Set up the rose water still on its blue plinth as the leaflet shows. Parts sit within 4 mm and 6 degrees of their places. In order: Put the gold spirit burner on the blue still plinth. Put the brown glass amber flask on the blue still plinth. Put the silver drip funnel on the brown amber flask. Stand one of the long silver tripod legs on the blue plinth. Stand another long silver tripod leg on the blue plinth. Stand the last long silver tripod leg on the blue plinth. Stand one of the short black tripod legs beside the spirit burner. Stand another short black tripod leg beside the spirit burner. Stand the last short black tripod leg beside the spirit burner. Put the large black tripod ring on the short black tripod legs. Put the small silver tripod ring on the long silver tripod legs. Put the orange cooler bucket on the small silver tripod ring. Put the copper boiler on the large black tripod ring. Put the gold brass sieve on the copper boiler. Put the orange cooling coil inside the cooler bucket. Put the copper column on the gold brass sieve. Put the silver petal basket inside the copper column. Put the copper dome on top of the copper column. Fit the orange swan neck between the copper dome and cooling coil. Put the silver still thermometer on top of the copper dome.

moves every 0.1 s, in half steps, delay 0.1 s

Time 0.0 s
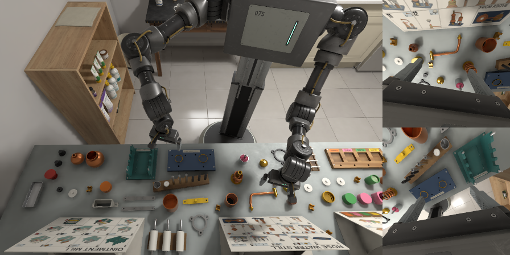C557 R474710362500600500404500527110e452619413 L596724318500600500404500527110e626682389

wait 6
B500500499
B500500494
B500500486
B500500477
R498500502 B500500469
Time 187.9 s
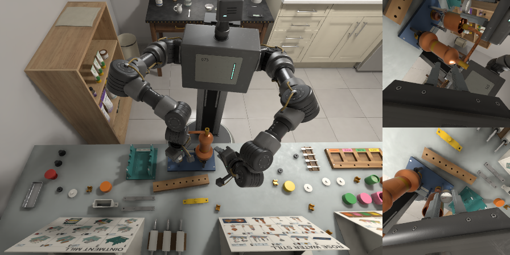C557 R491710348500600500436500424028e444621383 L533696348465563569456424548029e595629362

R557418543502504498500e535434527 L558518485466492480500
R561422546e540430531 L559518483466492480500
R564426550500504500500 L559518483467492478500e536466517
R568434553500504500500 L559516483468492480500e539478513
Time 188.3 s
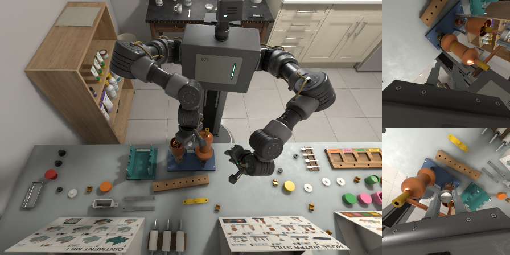C557 R502693357500600500434500425028e451607389 L545700344473582550443445560029e603619365

R568446553500504500500 L559516483468492480500e541488509
R566460551502504500500 L559516481467492478500e541490509
R554480539 L557514483467492478500
R533502524 L552512484466492480500
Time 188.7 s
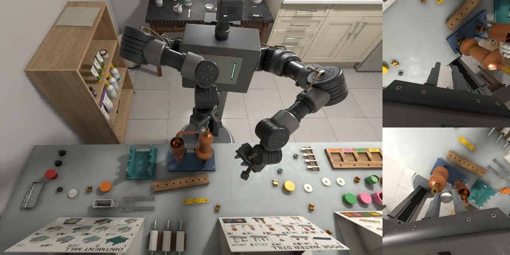C557 R516682368500600500431500427028e460598393 L557704341484595528432469567029e611615367

R514512514 L544510485468494480500
L534508486472494480500e511492505
L530506490480494485500e514502502
L533508494489496493500
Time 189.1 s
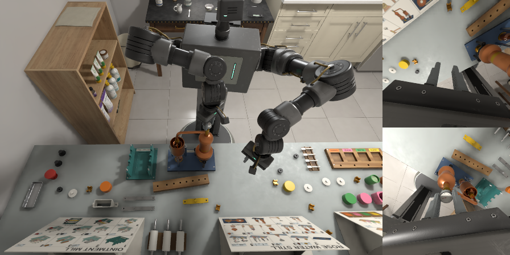C557 R521682372500600500431500428028e463599392 L567706338497600505426494567029e616612370

L529506496
hold
R500500500
hold
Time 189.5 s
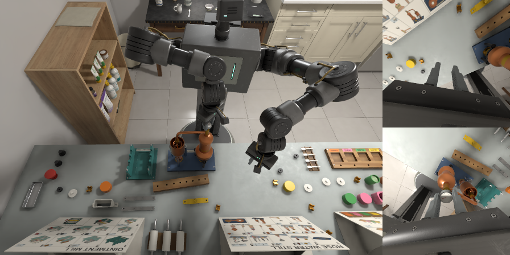C557 R521682372500600500431500428028e463599392 L572707337500600500425500566029e619613370

hold
hold
L502500500
hold
